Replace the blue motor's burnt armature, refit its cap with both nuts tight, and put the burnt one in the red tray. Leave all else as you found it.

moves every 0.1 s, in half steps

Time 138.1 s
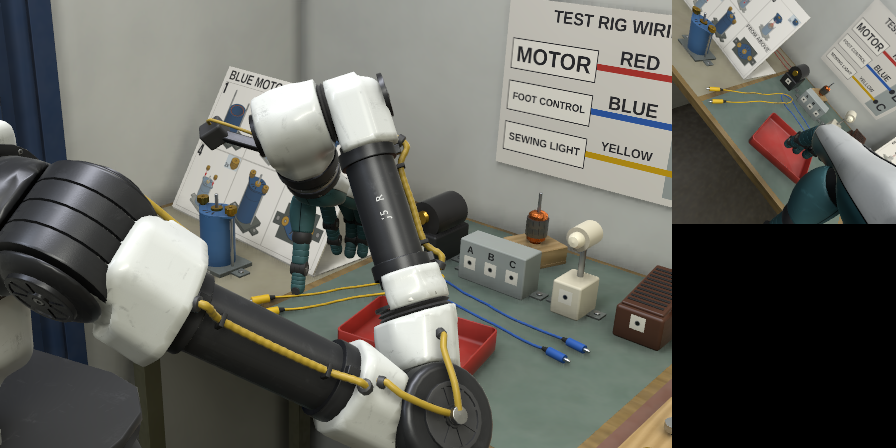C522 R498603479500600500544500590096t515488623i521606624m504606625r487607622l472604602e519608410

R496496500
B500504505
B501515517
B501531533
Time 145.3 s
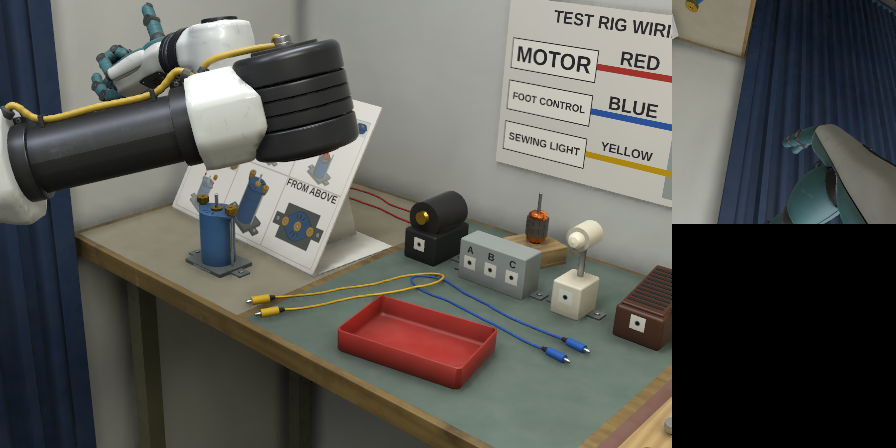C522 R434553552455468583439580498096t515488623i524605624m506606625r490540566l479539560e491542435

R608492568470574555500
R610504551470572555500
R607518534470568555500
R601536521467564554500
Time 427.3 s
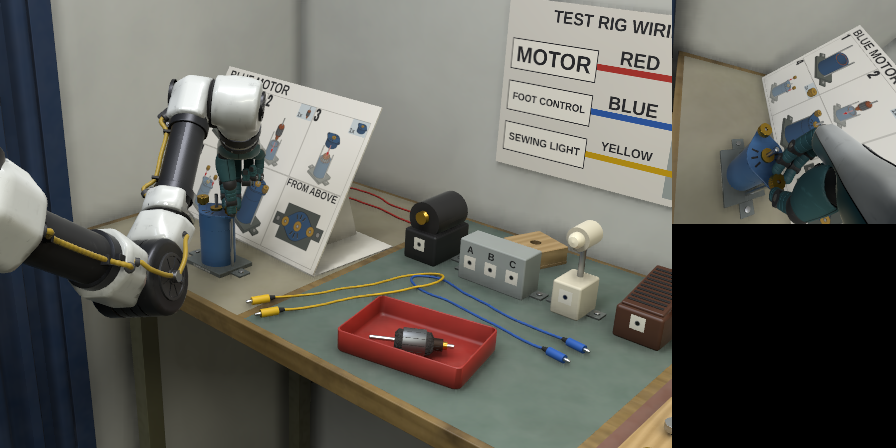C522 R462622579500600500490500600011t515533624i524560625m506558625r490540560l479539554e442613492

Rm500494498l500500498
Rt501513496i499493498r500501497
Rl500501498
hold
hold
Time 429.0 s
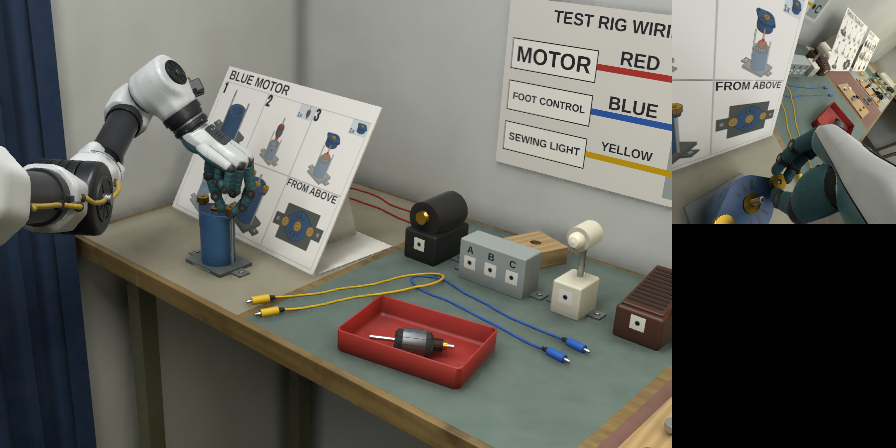C522 R462622579499600500596501471010t512533624i524559625m506558626r490543556l478542551e417594510

R499494498502540499500t501503499i500499499m500498499
R499494498502512499500t501498500i500502500m500501500
R500494500500476500500t501496500i500504500m500503500
R499494498500450500500t501495500i500505500m500504500
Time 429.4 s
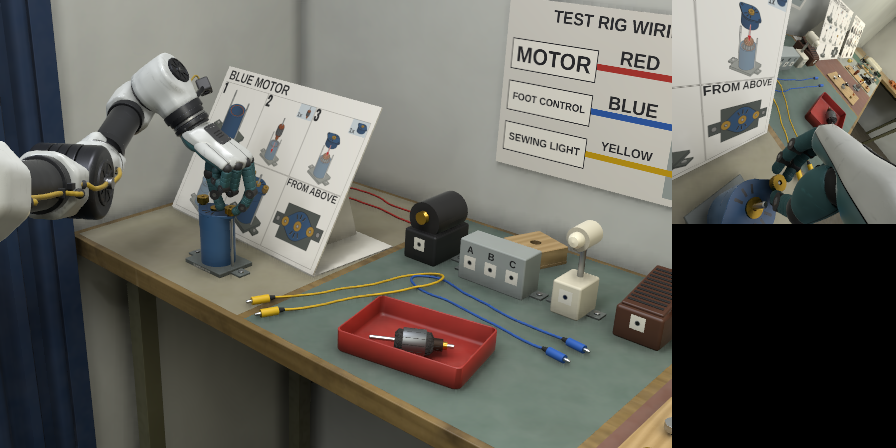C522 R462622580500600500595500470017t513530624i524562625m506561626r490543556l478542551e417589512

R498496497500436500500i500503500
R498496497500424500500t500499500i500502500
R498496497500406500500t501501500m500503499r500500503l500500502
R498496497500388500500r500499504l500499504
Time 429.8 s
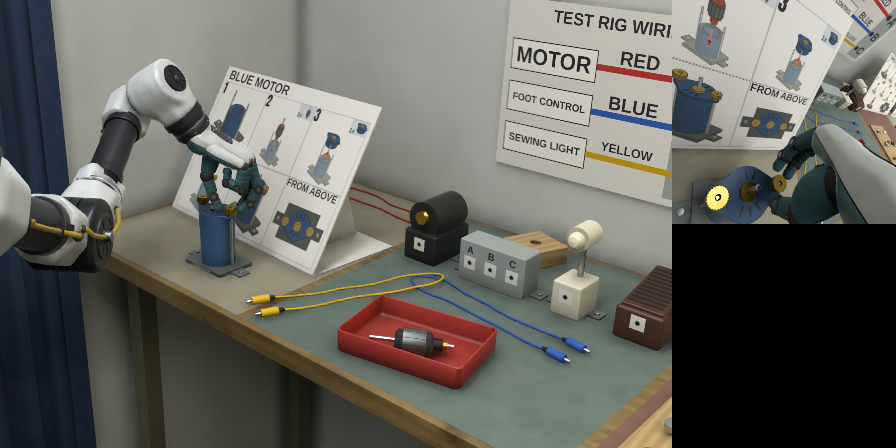C522 R462622580499600500597501522021t513528624i524565625m506564625r490543557l478542552e418604505

R498498497501378497500t502501500i499501500r500496505l501497504
R499496498502372499500t502505500i499496500m500496500r500498508l501498507
R499496498502372499500r500499506
R499494498502388499500
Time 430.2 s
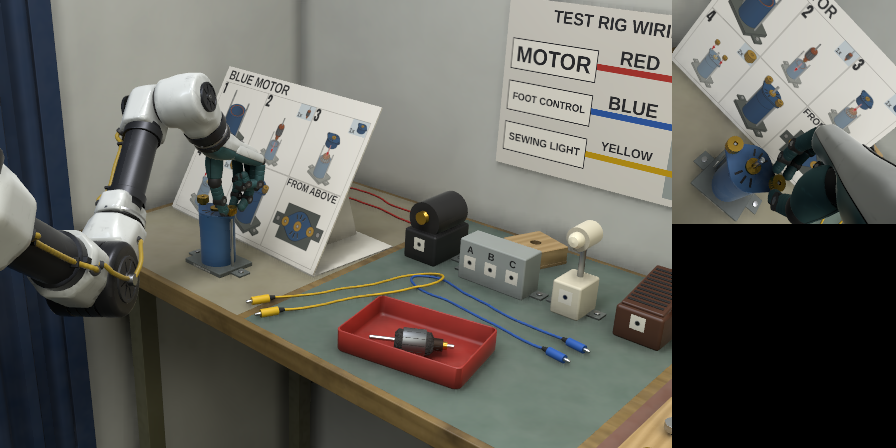C522 R462622580500600500550500587016t515530624i523561625m506562625r490540565l479539559e426615495

R498494497502432499500t500499500i500496500m500495500
R499496498500490500500i500496500
R497496499498556501500i500501500m500495500
R496496500498600501500m500495500
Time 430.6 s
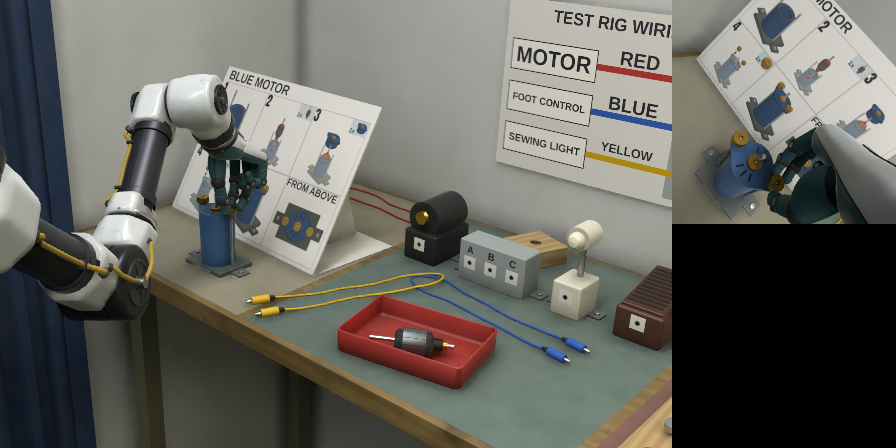C522 R462622580500600500544500590015t515529625i524560626m506558625r490540566l479539560e430616494

R495496499500622500500t500501500i500499500m501500500
R496496498500628500500t500508498i499495499m500497498r500500499l500500499
R496496498500626500500t501515496i499491498m500493496r500500497l500500497
R496496498501610497500t502519494i498490497m499490495l501500497
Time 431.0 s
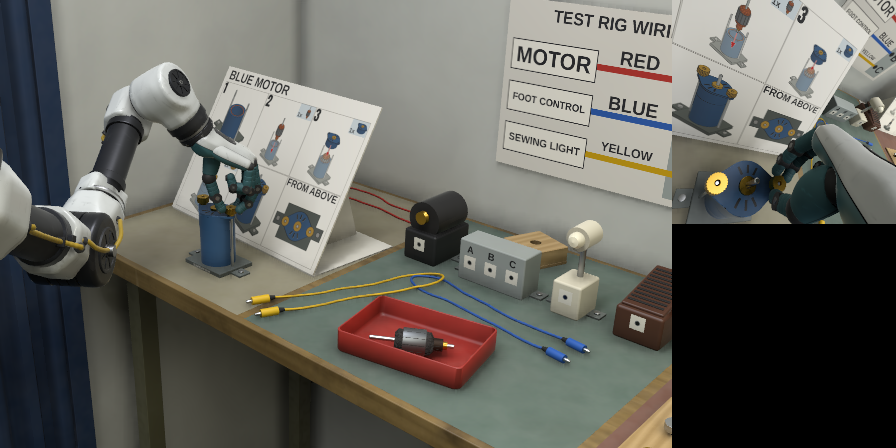C522 R462622580499600500598501522012t514531624i524558625m507559626r490540564l478539558e419608502

R496494498500570496500m499490495r500500497
Rt504518494m499489495r500500497l501501498
R498494497l501501498
Rt503514496i499493497m499491496r500500497l500500498
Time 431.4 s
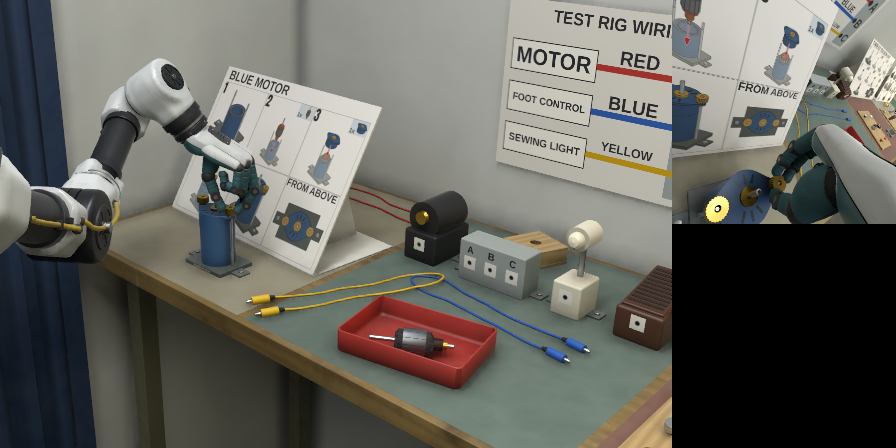C522 R462622580500600500600500501011t514532624i523558625m506558626r490540561l479540555e417602506

Rt502511497i499495498m499493497l500500498
Rt501505499i500497499m500497499r500500499l500500499
Rt500499500i500501500m501500500r500500501l500500501
Rt500498500i500502500m501503500
Rt500496500i499504500m500504500
Ri499504500
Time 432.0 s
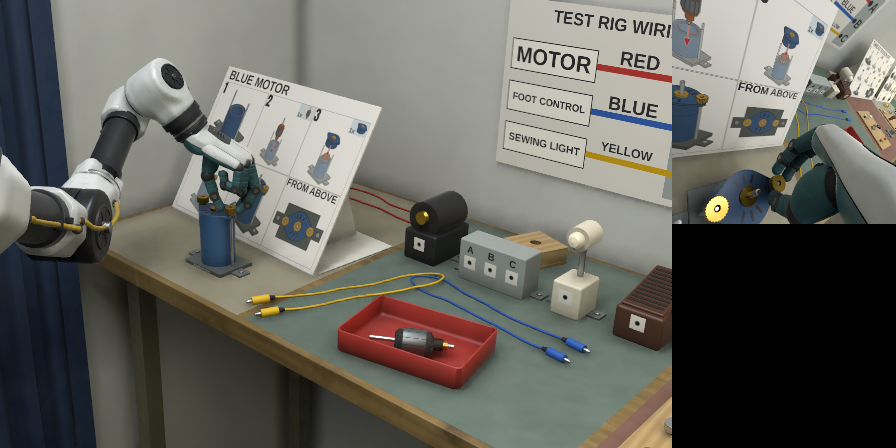C522 R462622580500600500600500501017t514529624i523561625m507561626r490540561l478540555e417602506

Ri500503500m500503500
Rt500501500i500503500m500504499r500500502l500500502
Rt501501500i501502500r500501503
R499498498501472502500m500502500r500501503
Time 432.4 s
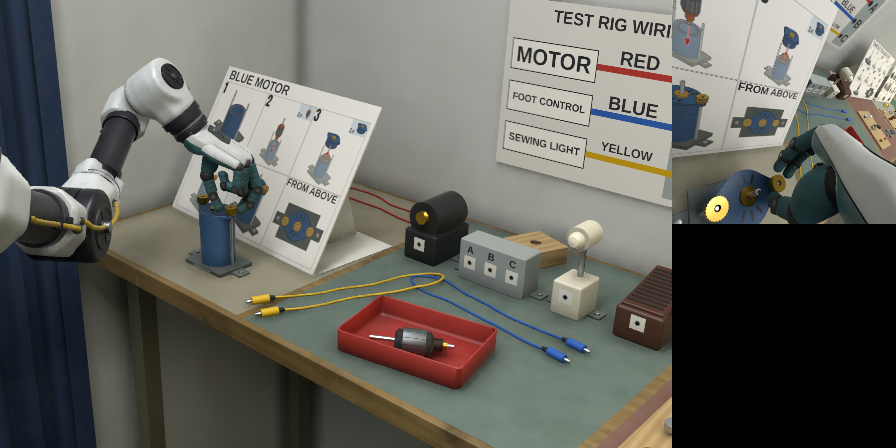C522 R462622580500600500600500501022t514528624i523565625m506566625r490540563l478540557e417602506

R497498499501432502500r500500502l500500502
R498498497500402500500i500501500r500500502
R498494497500392500500
R498494497500390500500r500500501
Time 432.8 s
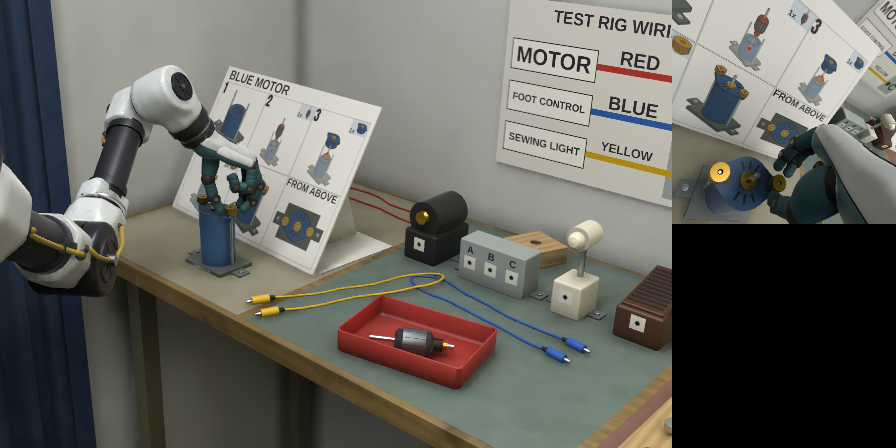C522 R462622580499600500586501551023t515528624i524566625m506566626r490541565l478540558e420612499

R499496498500390500500l501499501
R497496499502418499500
R496496498502456499500
hold
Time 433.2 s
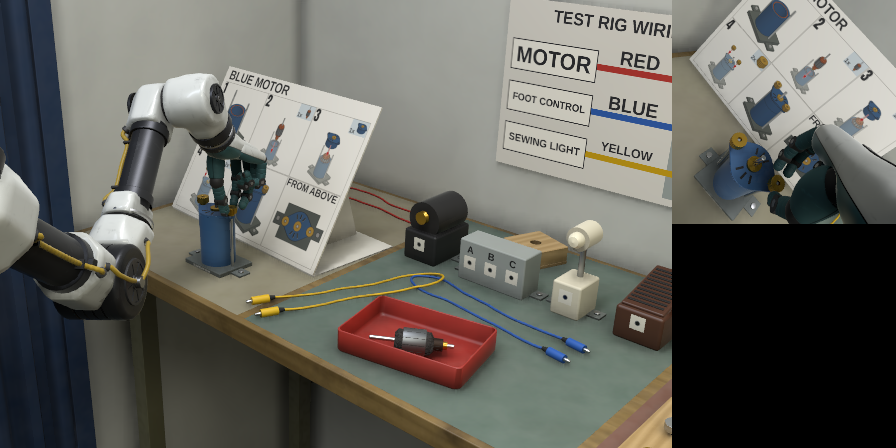C522 R462622580500600500548500588023t515528624i524566625m506566626r490541566l479539559e429616494

R496496498500498500500t500502500i500498500m500497500
R499496498t500504500i500495500m500494500
Rt500504500
Rt500504500i500495500m500494499
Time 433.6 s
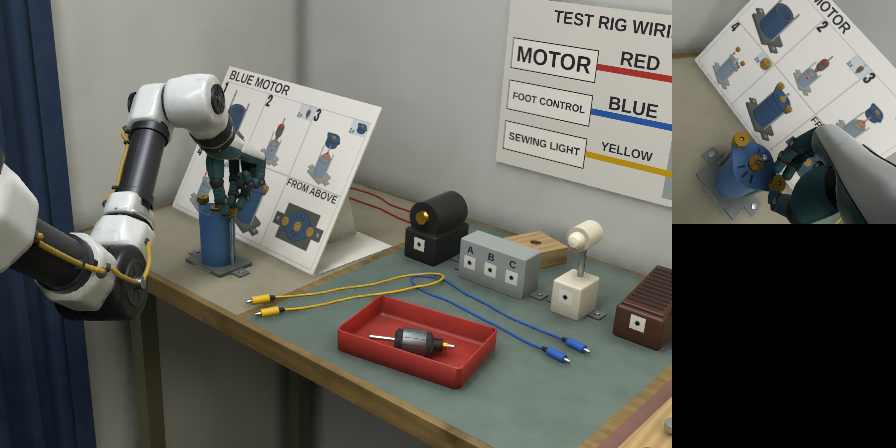C522 R462622580500600500546500589016t515530624i524562625m506561626r490541566l479539559e429616494

Rt500499500i500495500m500494500
Ri500495500m500499500
Rt500503499i500499499m500498499
Rt501516496i499495498m499494497r500500499l500500499
